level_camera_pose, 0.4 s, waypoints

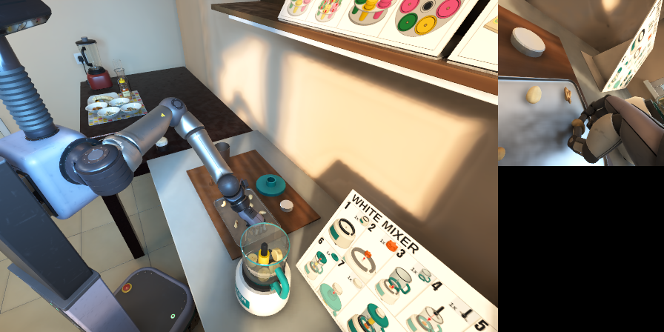R 19 715 534, 0 100 -1, 82 0 -57, 0, tips 14 29 89, 16 47 90, 5 36 59, -8 34 53. Base. Camera 726, 0 62 78, 100 1 0
R505679384500600499582500443000t500500500i500500500m500500500r500500500 B500500500

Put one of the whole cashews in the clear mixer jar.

R505647383501600499568499427000t501506498i501494498m500500495r500501495
